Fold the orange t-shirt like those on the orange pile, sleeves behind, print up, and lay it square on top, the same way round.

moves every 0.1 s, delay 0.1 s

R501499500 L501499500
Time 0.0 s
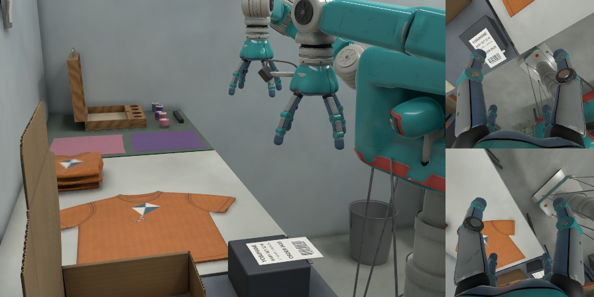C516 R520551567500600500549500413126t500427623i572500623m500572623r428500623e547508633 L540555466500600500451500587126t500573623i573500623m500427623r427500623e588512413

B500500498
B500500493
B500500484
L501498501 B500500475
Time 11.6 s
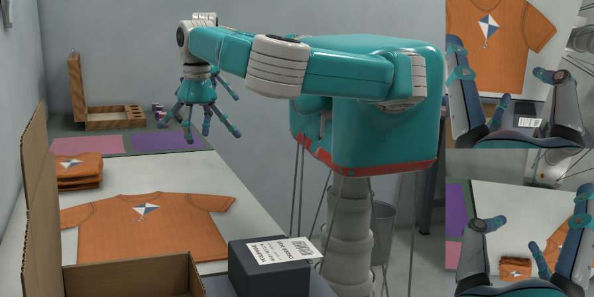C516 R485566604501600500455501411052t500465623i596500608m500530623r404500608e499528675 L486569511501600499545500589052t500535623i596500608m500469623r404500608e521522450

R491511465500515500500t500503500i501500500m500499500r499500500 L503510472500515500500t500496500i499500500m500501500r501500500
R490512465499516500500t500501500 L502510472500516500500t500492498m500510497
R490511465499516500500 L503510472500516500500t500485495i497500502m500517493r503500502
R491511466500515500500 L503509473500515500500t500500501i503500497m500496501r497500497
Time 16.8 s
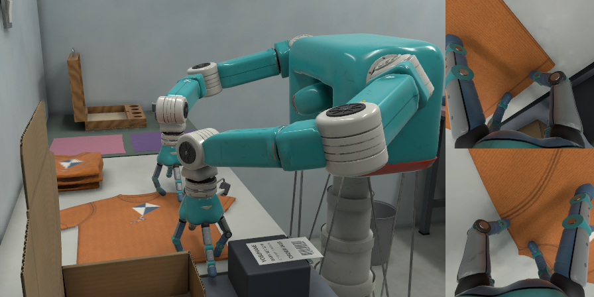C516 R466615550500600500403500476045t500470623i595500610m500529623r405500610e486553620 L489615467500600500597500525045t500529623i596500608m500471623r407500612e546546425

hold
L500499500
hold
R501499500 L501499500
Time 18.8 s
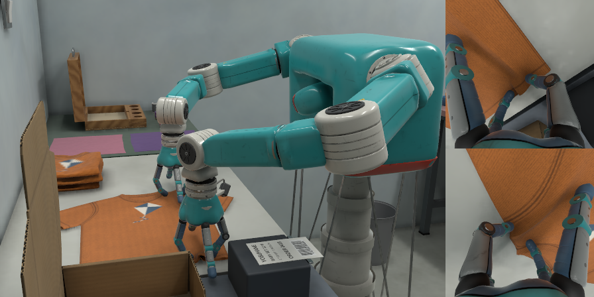C516 R466616550500600500403500476032t500479623i595500610m500524623r405500610e486554620 L489616467500600500597500525029t500521623i596500608m500479623r407500612e546545425

Rt500504500m500496500 Lt500496500m500505500
Rt500504500m500496500 L501501500t500496500m500505500
Rt500504501 Lt500496500m500504500
Rt500504501m500497501 Lt500496500m500504500
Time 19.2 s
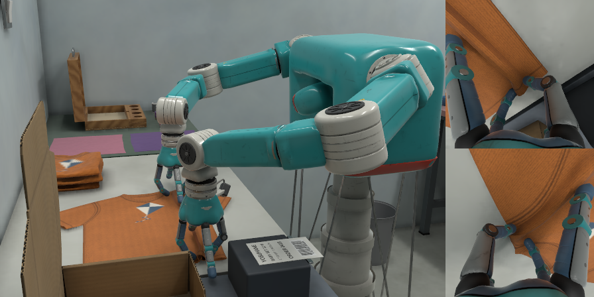C516 R466616550500600500403500476022t500483623i595500610m500519622r405500610e486554620 L489616467500600500597500525018t500515623i596500609m500484623r407500612e546545425

Rt500504500m500497501 Lt500496500m500504500
Rt500505500m500496501 Lt500496501m500504501
Rt500505500m500495500 Lt500497501m500504501
Rt500505500m500495500 Lt500496500m500504500
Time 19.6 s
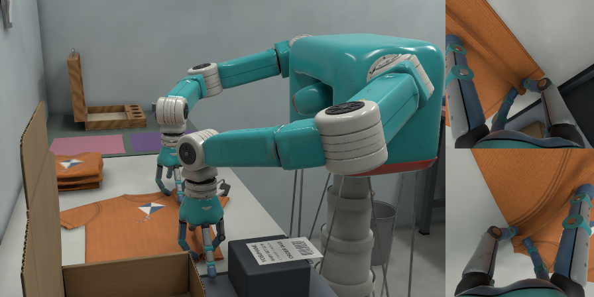C516 R466616550500600500403500476013t500489623i595500610m500515623r405500610e486554620 L489616467500600500597500525008t500510623i596500608m500488623r407500612e546545425

Rt500505500m500495500 Lt500495500m500505500
Rt500505500m500496500 Lm500505500
Rt500505500m500495500 Lt500495500m500504500
Rt500505500m500495500 Lt500494497m500510495r497500497
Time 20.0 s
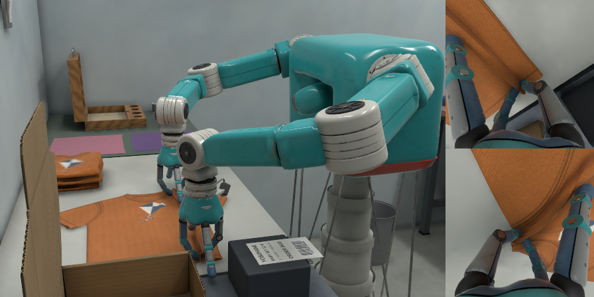C516 R466616550500600500403500476004t500494624i595500610m500511623r405500610e486554620 L489615467499600500597501525003t500507624i596500608m500491624r407500612e546545425

Rt500506499m500499499 Lt500482489i497500503m500525483r499500499
Rt500512493i500500499m500483491r500500499 Lt500474479i495500504m500537468r501500501
Rt500523483i498500502m500469477r502500502 Lt500472476i495500504m500539463r504500503
Rt500529474i495500504m500460464r505500504 Li495500504m500538464r504500503
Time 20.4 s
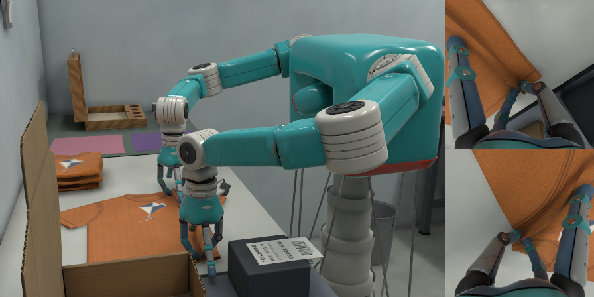C516 R466616550500600500403500476001t500496624i594500610m500511624r406500610e486554620 L489616467499600500597500525000t500506624i593500611m500492624r409500613e546545425

Rt500529475i494500504m500461465r506500504 Lt500472477i495500504r505500503
Ri494500504r506500504 Li495500504r505500503
Ri494500504r506500504 Li494500504r505500503
Ri494500504r506500504 Li495500504r506500503
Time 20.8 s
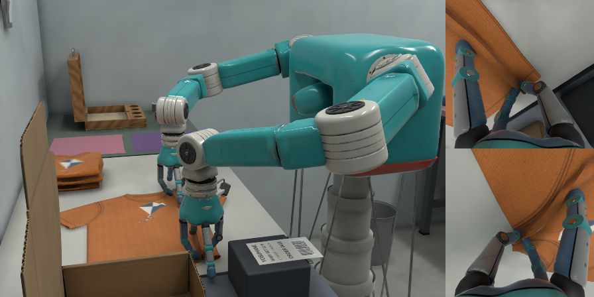C516 R466616550500600500403500476000t500497624i588500615m500510623r413500615e486554620 L489616467500600500597500525000t500506623i588500615m500492623r415500617e546545425

Ri494500503r506500503 Lr506500503
Ri494500503r506500503 Li496500502r506500503
Ri494500503r505500503 Li498500501r506500503
Ri495500503r505500503 Lr504500502
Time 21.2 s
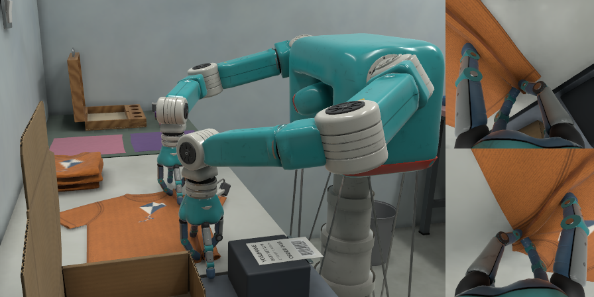C516 R466616550500600500403500476000t500497624i581500619m500510623r420500619e486554620 L489616467500600500597500525000t500506623i582500619m500492623r421500620e546545425

Ri495500502r505500502 Li497500501
Ri496500502r503500501
Li497500502
Li496500502
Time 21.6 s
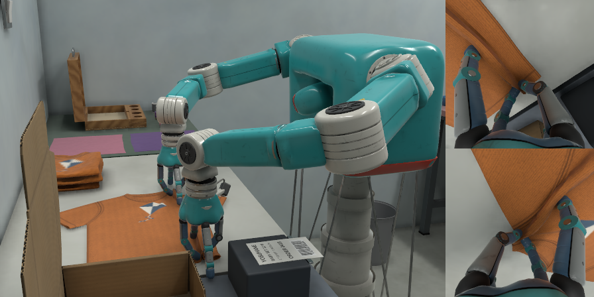C516 R466616550500600500403500476000t500497624i576500621m500510623r425500622e486554620 L489616467500600500597500525000t500506623i579500620m500492623r424500622e546545425

hold
Li499500500
Li499500500
Li499500500
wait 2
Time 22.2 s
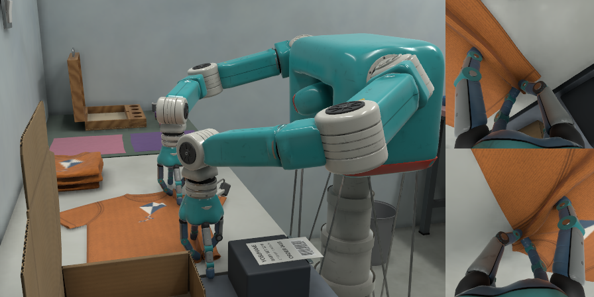C516 R466616550500600500403500476000t500497624i576500622m500510623r424500622e486554620 L489616467500600500597500525000t500506623i576500621m500492623r424500622e546545425

R500498501 L500498500
R500494501 L500494500
R499490501 L499490500
R499488501 L499488501
R499487501 L499487502
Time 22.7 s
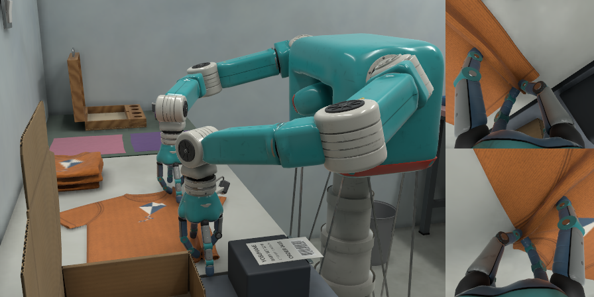C516 R466614551500600500403500476000t500497624i575500622m500510623r424500622e485553620 L488614467500600500597500525000t500506623i576500621m500492623r424500622e546544425

R499486501 L499486502
R498485502 L499485501
R498485502500500501500 L498485501499500501500
R497485502 L497485502
